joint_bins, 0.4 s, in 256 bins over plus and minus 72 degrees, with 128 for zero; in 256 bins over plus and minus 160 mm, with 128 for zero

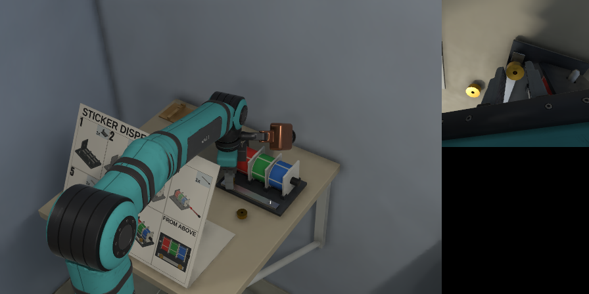R joints 1 -1 112 0 69 72, 625 -10 859, 0 0 -100, 96 29 0, 31. Base. Camera -402 -466 1946, 69 32 -65, 38 -92 -5

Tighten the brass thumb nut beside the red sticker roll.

128 128 128 128 129 51 73 128 128 128
